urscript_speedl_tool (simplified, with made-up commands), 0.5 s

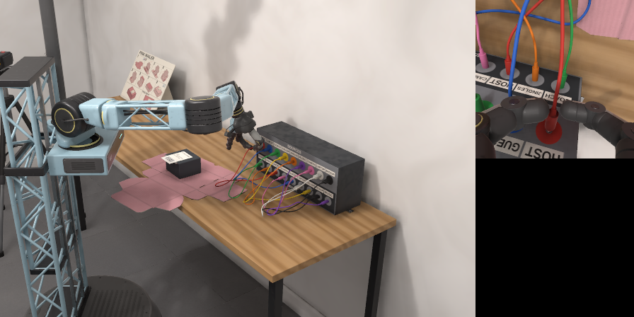R 67 984 2217, 37 92 9, -65 19 73, 11, tips 0 -18 157, 30 124 157, 0 16 160, -30 124 157. Base. Camera 1112, 0 42 91, 100 0 0

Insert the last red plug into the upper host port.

speedl(in_tool([0.000, 0.000, 0.000, 0.00, 0.00, 0.00]), a=5)
rq_move(255)
set_thumb([0.000, 0.010, -0.005])
set_index([0.000, -0.003, 0.003])
set_middle([0.000, -0.021, -0.009])
set_ring([0.000, -0.003, 0.003])
set_base([0.000, 0.000, 0.000])
